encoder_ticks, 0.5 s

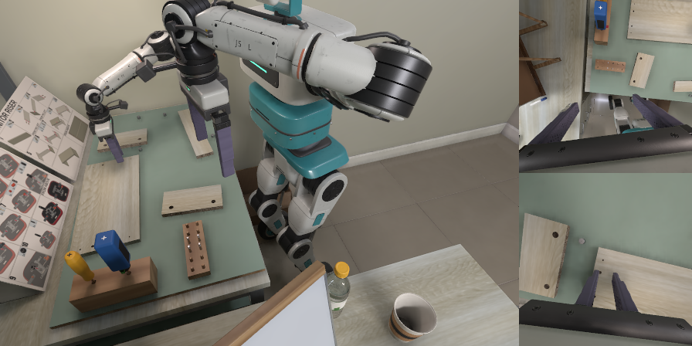R joints 78 36 -93 55 -92 77 -153, 588 -330 825, 0 1 -100, 13 99 0, 32. L joints 133 49 -106 110 121 -98 59, 382 220 1142, 0 0 -100, 0 -100 0, 128. Torso joints 384. Base. Camera 525 693 1534, -34 -64 -69, -87 50 -4
2938,2461,994,2672,1001,2920,303,32,3559,2609,845,3294,3430,938,2714,128,384,0,0,2048

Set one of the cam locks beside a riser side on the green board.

2901,2661,982,2909,968,2871,459,32,3558,2609,845,3293,3430,938,2713,128,384,0,0,2048
